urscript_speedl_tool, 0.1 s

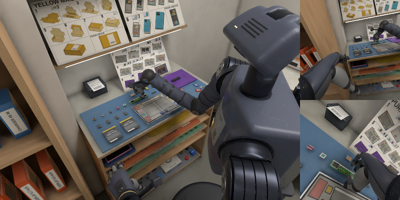R -96 783 934, 2 100 -3, -57 4 82, 18, tips 17 24 106, 17 70 107, 6 44 75, -10 40 66, -21 39 59. L -93 672 354, 16 83 53, 71 27 -64, 96, tips 15 12 123, 21 -106 124, 4 -106 125, -13 -107 122, -28 -104 102. Camera 817, -2 66 75, 100 4 0

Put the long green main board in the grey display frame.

speedl(in_tool([0.001, 0.002, 0.035, 0.00, 0.00, 0.00]), a=5) # right
rq_move(208) # right
set_thumb([0.000, 0.000, 0.000]) # right
set_index([0.000, 0.000, 0.000]) # right
set_middle([0.000, 0.000, 0.000]) # right
set_ring([0.000, 0.000, 0.000]) # right
set_little([0.000, 0.000, 0.000]) # right
speedl(in_tool([0.000, 0.000, 0.000, 0.00, 0.00, 0.00]), a=5) # left
rq_move(0) # left
set_thumb([0.000, 0.000, 0.000]) # left
set_index([0.000, 0.000, 0.000]) # left
set_middle([0.000, 0.000, 0.000]) # left
set_ring([0.000, 0.000, 0.000]) # left
set_little([0.000, 0.000, 0.000]) # left
